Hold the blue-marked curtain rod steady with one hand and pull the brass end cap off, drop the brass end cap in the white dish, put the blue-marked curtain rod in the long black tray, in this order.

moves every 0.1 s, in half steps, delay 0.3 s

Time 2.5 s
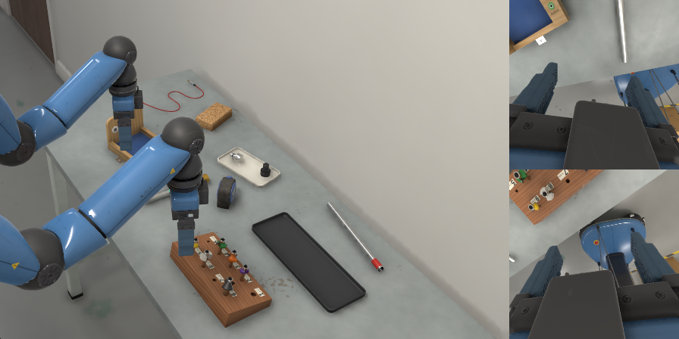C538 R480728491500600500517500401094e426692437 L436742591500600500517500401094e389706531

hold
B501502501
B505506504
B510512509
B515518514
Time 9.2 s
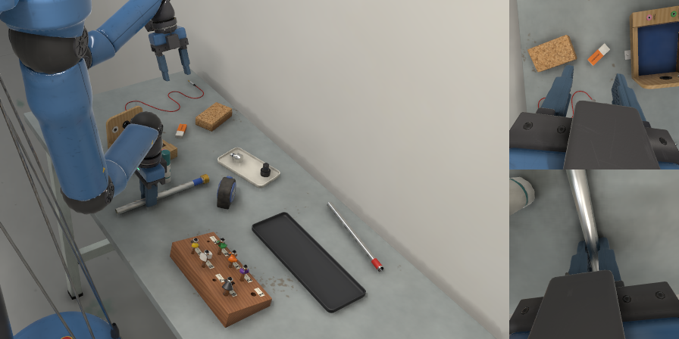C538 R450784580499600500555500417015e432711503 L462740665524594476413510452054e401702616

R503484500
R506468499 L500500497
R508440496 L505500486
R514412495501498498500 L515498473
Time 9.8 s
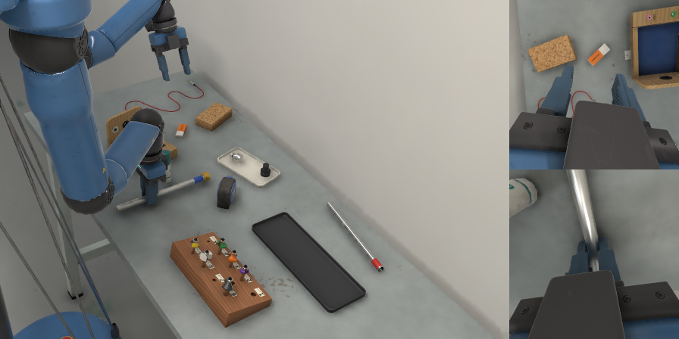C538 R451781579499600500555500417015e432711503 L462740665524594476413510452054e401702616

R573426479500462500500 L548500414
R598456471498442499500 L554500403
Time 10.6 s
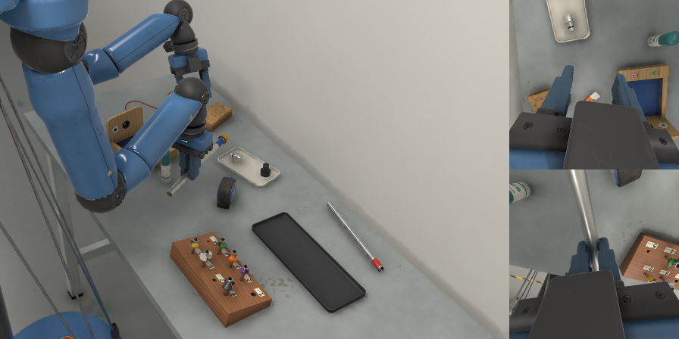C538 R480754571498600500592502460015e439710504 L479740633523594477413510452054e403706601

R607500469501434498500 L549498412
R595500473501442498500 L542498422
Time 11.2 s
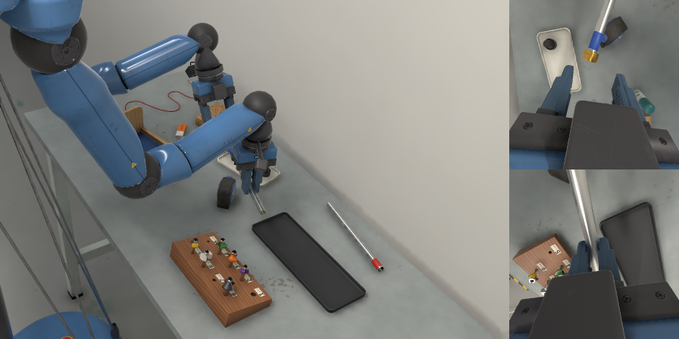C538 R516755560497600499593503537015e457705510 L496741602524594477413510452054e409706592

hold
hold
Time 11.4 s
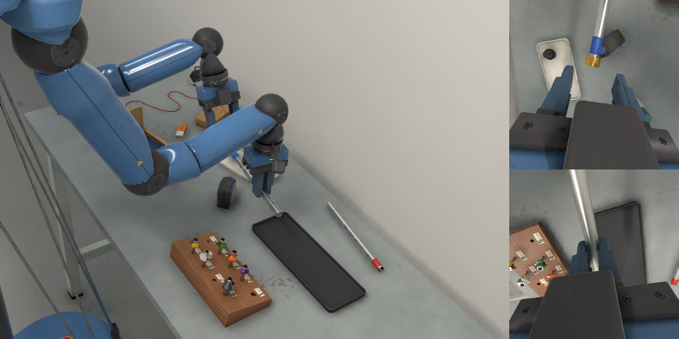C538 R522755558498600499588503547015e459704511 L499741598524594476413510452054e410706591

L505512496
L509528492500498500500
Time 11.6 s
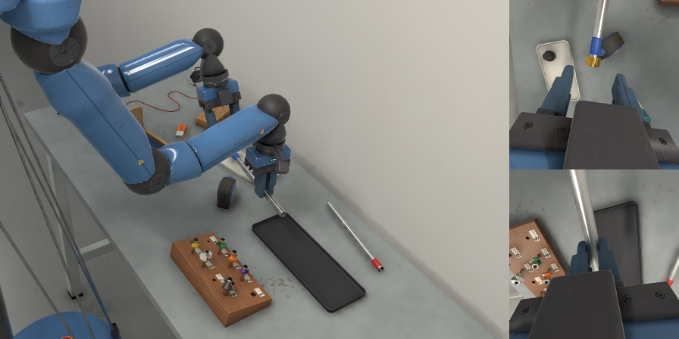C538 R522755558498600499588502548015e460704511 L499740598524594476413510452054e410706591

L511546488
L515558486
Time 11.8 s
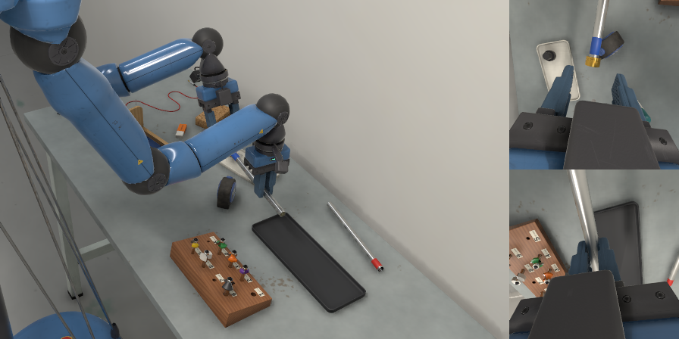C538 R522755559498600499588502548015e460704511 L499740598524594476413510452054e410706591

L514550488
L509532492
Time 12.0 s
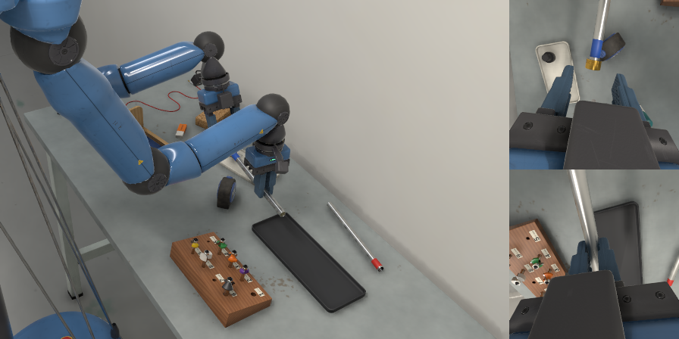C538 R522755558498600499588502548015e460704511 L500744597524594476413510452054e410706591

L504514495
hold
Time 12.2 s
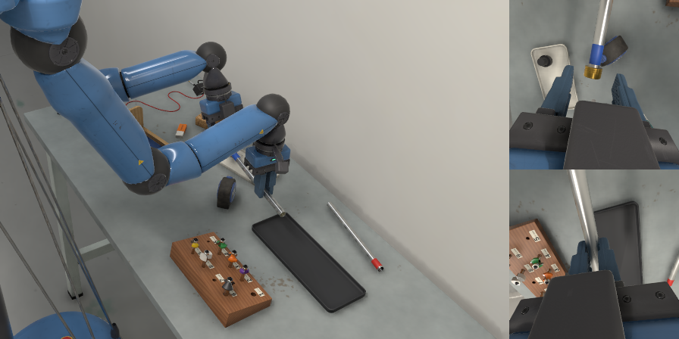C538 R522755558498600499588502548015e460704511 L502750596524594476413510452054e411705590

hold
L498498499500500500460
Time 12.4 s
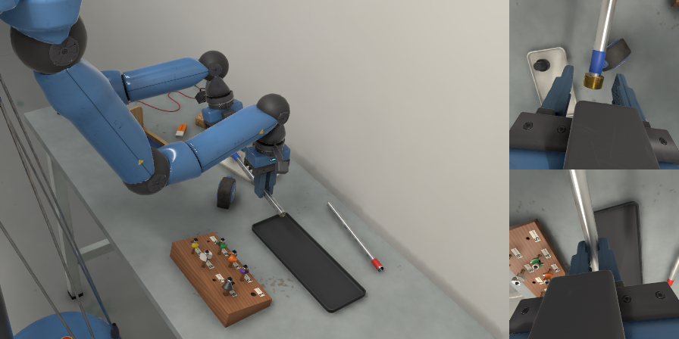C538 R522755559498600499588502548015e460704511 L503754595524594476413510452054e411705590

L498500499500500500460
L500500500500500500460
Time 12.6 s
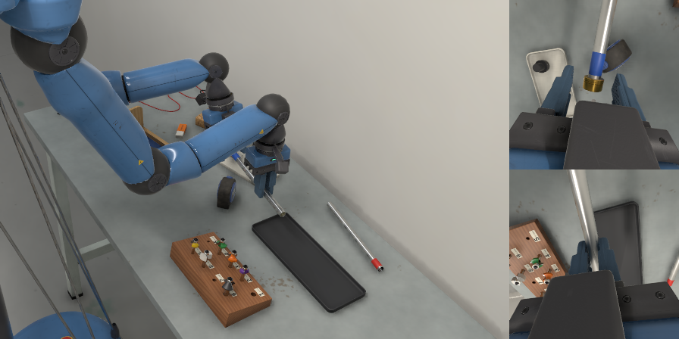C538 R522755558498600499588502548015e460704511 L503755594524594476413510452054e411705590

hold
L500498500500500500460
L500498500500500500462
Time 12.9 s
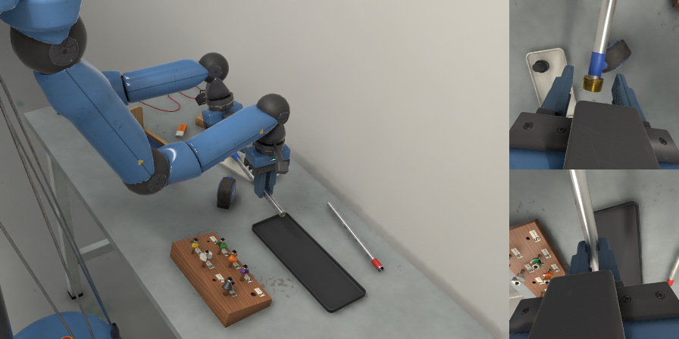C538 R522755559498600499588502548015e460704511 L503755594524594476413510452054e411705590

hold
hold
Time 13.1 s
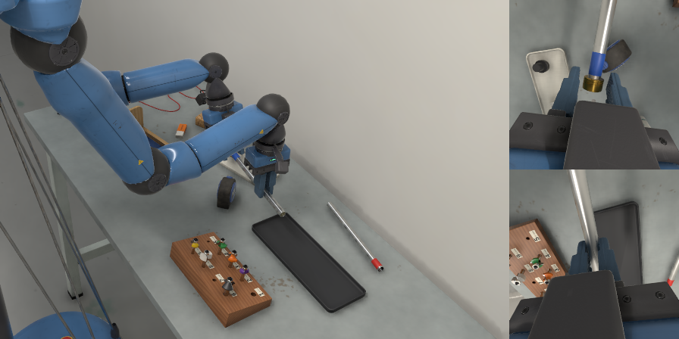C538 R522755559498600499588502548015e460704511 L503755594524594476413510452031e411705590

L497500500
L496500505
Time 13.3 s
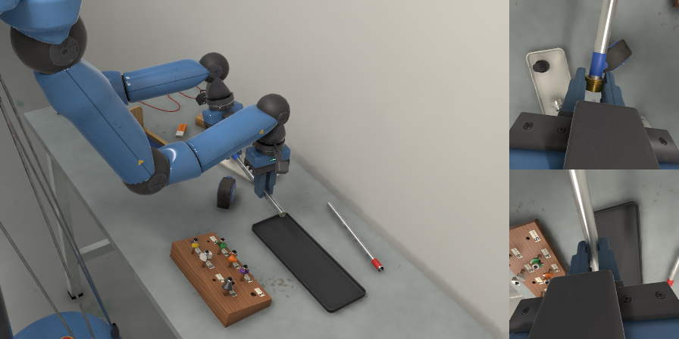C538 R522755558498600499588502548015e460704511 L503755594524594476413510452024e411705590

L493498510
L490498517
L485500524500500500500
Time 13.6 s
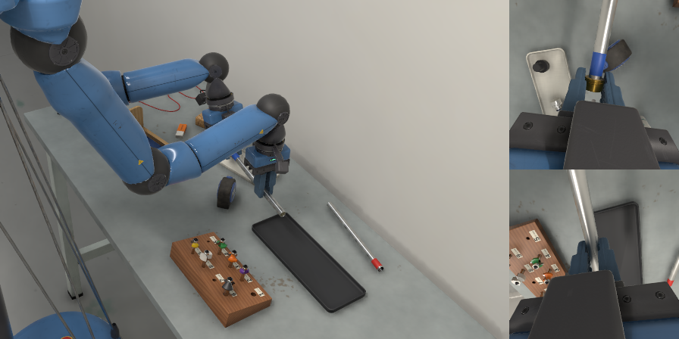C538 R522755559498600499587502548015e460704511 L503755595524594476413510451024e411705590

L482500531
R502498494 L482500531
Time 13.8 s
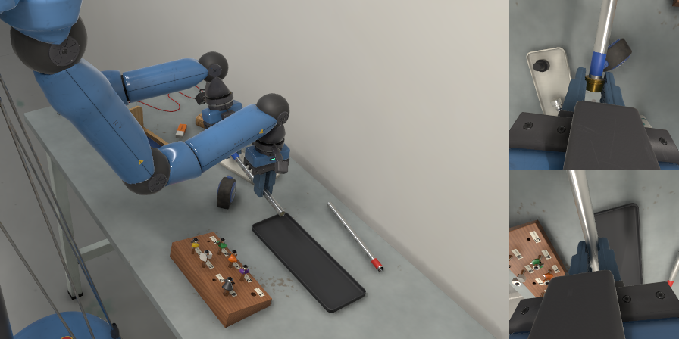C538 R522755559498600500587502548015e460704511 L502754595524594476413510452024e411705590

L484500525
L487498518
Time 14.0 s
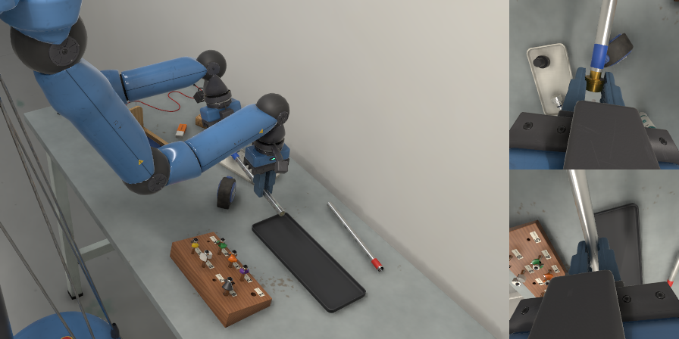C538 R522755559498600500587502548015e460704511 L501755598524594476413510452024e410706591

L493498510
hold
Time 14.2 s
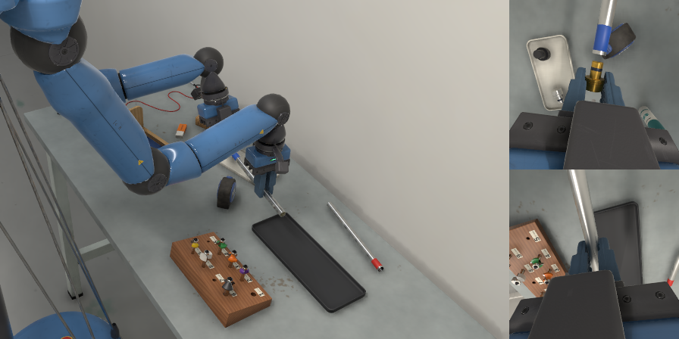C538 R522755558498600500588502548015e460704511 L499755601524594476413510452024e409706592

hold
hold
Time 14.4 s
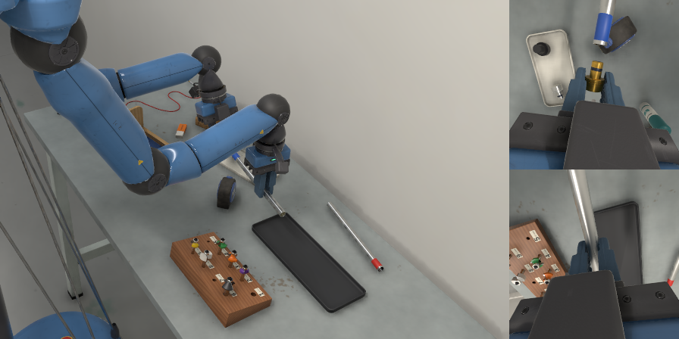C538 R522755558498600500588502548015e460704511 L498755603524594476413510452024e408706592

L509498512503492502500
R501498498 L521500525509482504500
R509498492500498500500 L537508544517470507500
